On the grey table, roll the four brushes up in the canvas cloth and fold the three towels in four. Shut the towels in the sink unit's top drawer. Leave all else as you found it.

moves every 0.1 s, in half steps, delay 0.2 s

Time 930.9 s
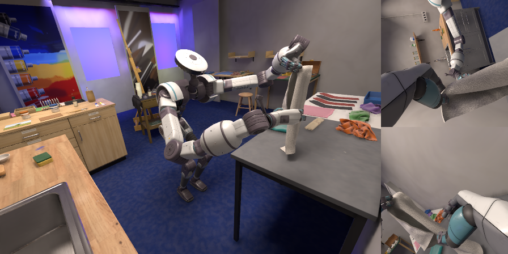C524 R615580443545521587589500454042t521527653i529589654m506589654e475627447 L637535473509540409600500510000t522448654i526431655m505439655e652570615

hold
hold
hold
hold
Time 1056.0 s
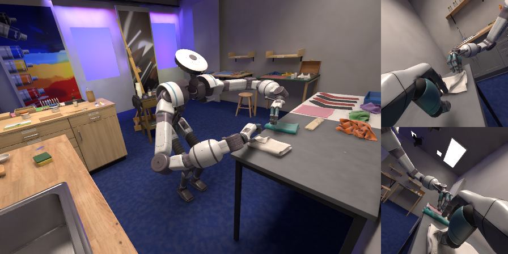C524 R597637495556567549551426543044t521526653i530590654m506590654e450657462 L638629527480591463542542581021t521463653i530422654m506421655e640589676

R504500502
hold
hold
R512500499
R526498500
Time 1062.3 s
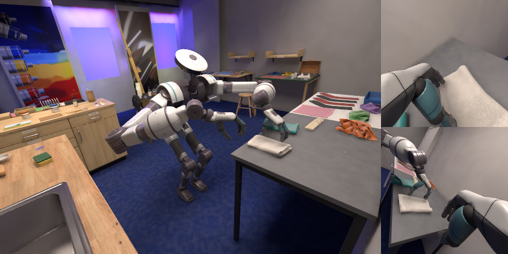C524 R551606445538593500593462501040t521528653i530588654m506588654e399604450 L622637488499600500435500576101t521503653i530382655m506381654e652588615

L495524490
L496520494
L498516496
L500512500
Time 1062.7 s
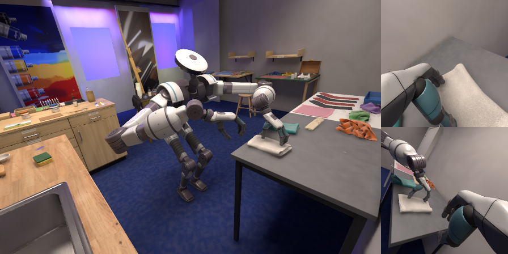C524 R551606445538593500593462501040t521528653i530588654m506588654e399604450 L621642486499600500435500576101t521503653i530382655m506381654e652591613

L500510500e500498500
L500508500
hold
Lt500499500
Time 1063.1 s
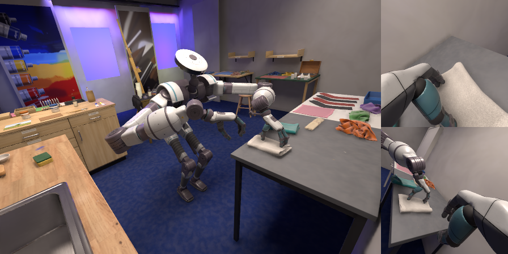C524 R551606445538593500593462501040t521528653i530588654m506588654e399604450 L621644486500600500435500576101t521503653i530382655m506382654e652591613

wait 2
L504504506
L509504515
L514506525i499500500
R500500500 L518506533
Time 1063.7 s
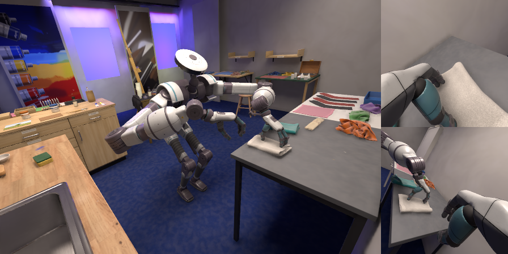C524 R551606445538593500593462501040t521528653i530588654m506588654e399604450 L622644487500600500435500576101t521503653i530381655m506381654e652591613

L519504539
L519504539
L519506539i500501500
L517506537t498501500e501492544
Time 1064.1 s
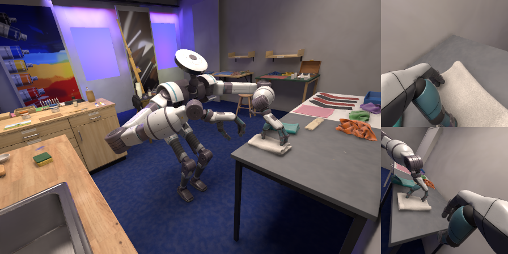C524 R551606445538593500593462501040t521528653i530588654m506588654e399604450 L625644493500600499435500576100t523502653i530381654m506381654e652591623

L517504539m499501501
L517504539t497501500i500502501
L519504539m499502501
L519506539m499502500
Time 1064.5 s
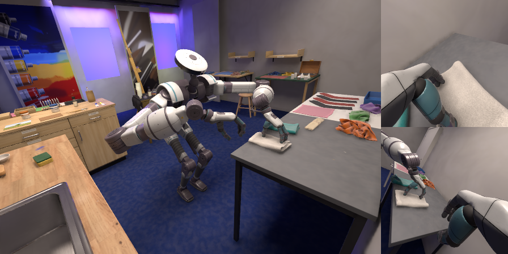C524 R551606445538593500593462501040t521528653i530588654m506588654e399604450 L628644499500600499435500576101t523502653i530381654m506381654e652590629

L519506539
L519506539i500499500m499500500
L517506539t500496501i500502500m500501500
L517506539t500492501i500504501m500502500
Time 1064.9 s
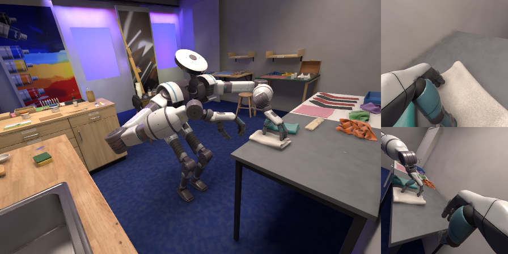C524 R551606445538593500593462501040t521528653i530588654m506588654e399604450 L632644508500600499435501576100t522502654i530382655m506382655e651589640

L519504539t500492501i500505501e493490544
L519504539e493486546
L519506539t498498500e491492543
L517506537t498502500i500501500
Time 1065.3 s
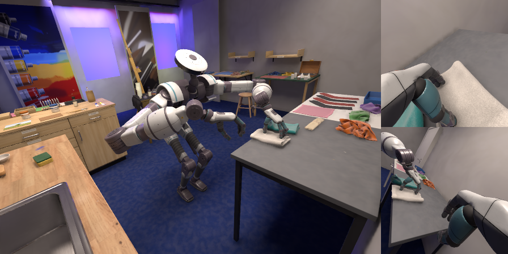C524 R551606445538593500593462501040t521528653i530588654m506588654e399604450 L635644515500600499435501576091t524495655i530384656m507382655e650588649

L516506531t498504499i500500499
L512506523t498505499i500499499m499500500
L509506513
Lm499501500
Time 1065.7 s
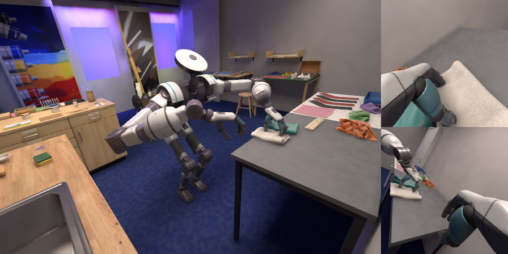C524 R551606445538593500593462501040t521528653i530588654m506588654e399604450 L638644522500600499435500576091t524495654i530384655m507383655e648587656

hold
hold
L504488504500500498500t498498500i500503500m499502500
L504470504498500498500t498492500i499506501m500504500
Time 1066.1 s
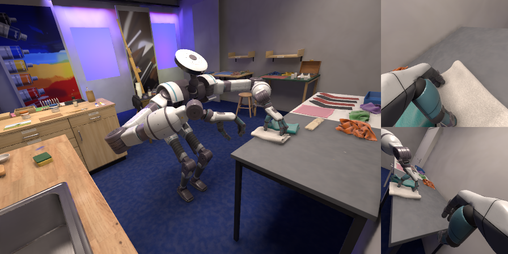C524 R551606445538593500593462501040t521528653i530588654m506588654e399604450 L639644522500600499435500576094t523497654i530383655m506383655e648587656

L504460504498500498500t499485500i499510501m500506500
L508458505496498496500t500486500i500510501m500506500
L533462508494496494500t500488500i500509500m500507500
L565468515492492493500t499506499i500495499m500501500
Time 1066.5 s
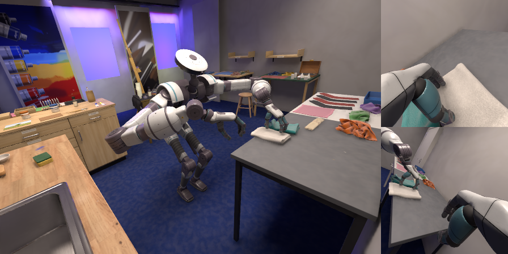C524 R551606445538593500593462501040t521528653i530588654m506588654e399604450 L639638523501600498435502576076t522486654i529392656m506388654e648586658

L583470518492488493500t499506499i500496499m500502500e489486535
L587472520493488491500t500502499i500500499m500505500
L565476515494492494500t500497500i500507500m500509500
L531490508496496496500t500496500i500509500m500510500
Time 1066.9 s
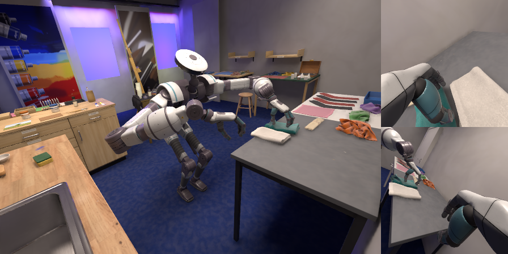C524 R551606445538593500593462501040t521528653i530588654m506588654e399604450 L655630526507599493430510571072t521486653i530393655m506393655e645583665

L506498500498498498500t500496500i500505500m500505500
Li500505500m500504500
Li500502500m500502500
L500500500t500492499i500507499m500504499
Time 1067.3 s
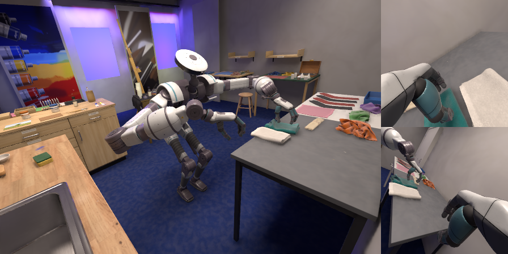C524 R551606445538593500593462501040t521528653i530588654m506588654e399604450 L659629527509599491429512569060t522482653i529400655m506402655e645583666

L510496503t500499500i500502500m500501500
L537486509496496496500
L563476515494490494500
L575472517493488491500
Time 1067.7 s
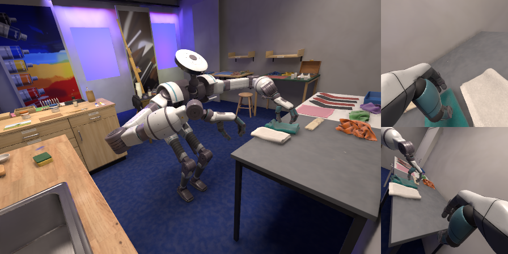C524 R551606445538593500593462501040t521528653i530588654m506588654e399604450 L661628528509599491429513569052t522478653i529405655m506405654e645583666

L579472518493488491500t500501500
L577472518493490491500
L579474516493490491500
L585482518495488492500e498494506
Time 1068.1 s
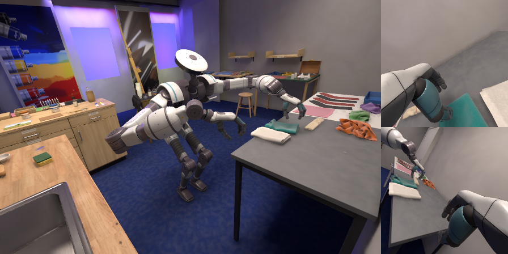C524 R551606445538593500593462501040t521528653i530588654m506588654e399604450 L679622531516598487424521561055t521480653i529404655m506404655e643583671

L591492519495486492500e498494506
L593496519495486492500
L593498519497488492500
L591498519497488492500
